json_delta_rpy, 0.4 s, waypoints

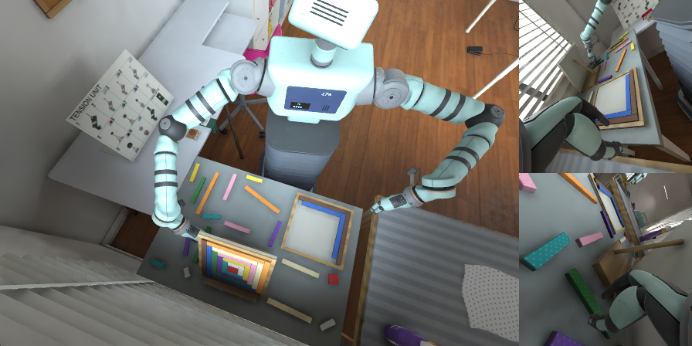R 576 -353 29, 30 -7 -95, 22 98 0, 19, tips 13 18 105, 13 61 105, 5 37 62. L 397 279 132, 1 0 -100, -42 91 0, 19, tips 12 -17 105, 13 -61 106, 5 -37 62. Base. Camera 667 -115 940, -40 -5 -91, -12 99 0

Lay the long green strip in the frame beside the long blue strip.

{"right": {"position": {"x": -0.2, "y": 2.0, "z": 0.0}, "rotation": {"roll": -0.2, "pitch": 0.1, "yaw": -0.8}, "thumb": {"thumb_x": 0.2, "thumb_y": 0.2, "thumb_z": 0.0}, "index": {"index_x": -0.1, "index_y": -0.7, "index_z": -0.1}, "middle": {"middle_x": -0.1, "middle_y": 0.1, "middle_z": 0.2}}, "left": {"position": {"x": 0.4, "y": 0.6, "z": -0.3}, "rotation": {"roll": -0.2, "pitch": 0.3, "yaw": -0.3}, "thumb": {"thumb_x": 0.1, "thumb_y": 0.1, "thumb_z": 0.0}, "index": {"index_x": 0.0, "index_y": 0.1, "index_z": -0.1}, "middle": {"middle_x": 0.0, "middle_y": -0.2, "middle_z": -0.2}}, "base": {"forward": -0.1, "left": 0.1, "turn_left": 0.0}}
